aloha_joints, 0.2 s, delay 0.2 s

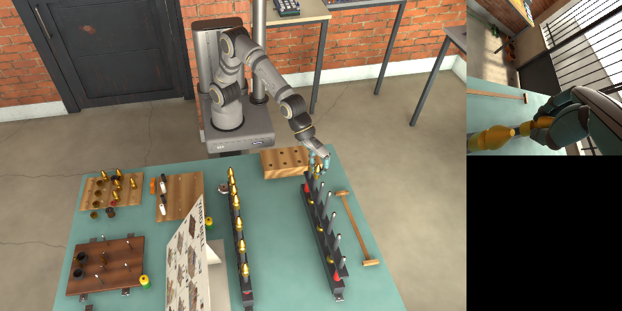R joints -33 12 -5 99 1 23 -17, 519 247 216, 24 -9 -97, 75 65 12, 7, tips 12 29 104, 20 49 105, 5 47 105. Torso joints 549. Base. Camera 1213 -54 1070, -68 4 -73, 11 99 -5
[-0.567, 0.211, -0.086, 1.733, 0.011, 0.401, -0.301, 0.09, 0.012, 0.029, 0.104, 0.020, 0.049, 0.105, 0.005, 0.047, 0.105, 0.549, 0.000, 0.000, 0.000]

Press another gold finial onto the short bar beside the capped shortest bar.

[-0.567, 0.211, -0.086, 1.733, 0.012, 0.403, -0.301, 0.21, 0.012, 0.023, 0.104, 0.021, 0.055, 0.105, 0.005, 0.053, 0.105, 0.549, 0.000, 0.000, 0.000]
